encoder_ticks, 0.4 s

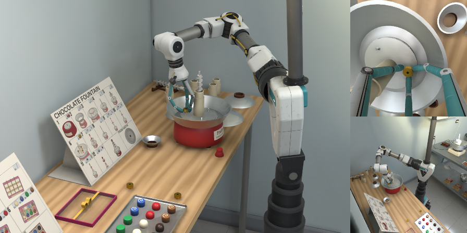R joints -36 113 46 112 -69 96 -95, 386 -324 128, -20 -5 -98, 66 -74 -10, 24, tips 0 -20 199, 15 9 199, -16 10 199. Torso joints 272. Base. Camera 481 1831 1078, -2 -91 -42, -100 2 0
1644,3329,2566,3328,1258,3142,970,24,0,-20,199,15,9,199,-16,10,199,272,0,0,2048

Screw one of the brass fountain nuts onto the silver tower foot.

1683,3269,2529,3316,1286,3118,1347,3,0,-5,194,-6,-2,191,4,-2,191,272,0,0,2048
